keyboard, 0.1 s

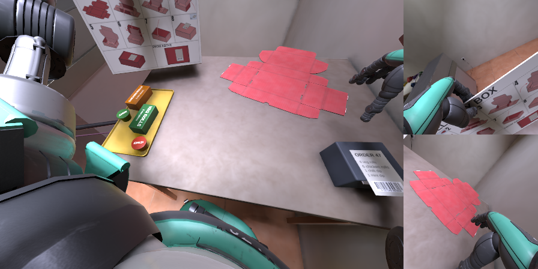R 360 243 248, 3 100 9, 31 -9 95, 96, tips 15 -12 123, 21 106 124, 4 106 125, -13 107 122, -28 104 102. L -236 74 663, 0 100 5, 14 5 -99, 0, tips 15 -37 123, 23 -49 125, 6 -49 122, -10 -43 56, -22 -42 51. Base. Head 29 49. Camera 1254, -6 83 55, 100 7 0

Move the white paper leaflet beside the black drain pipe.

L> d2 f8
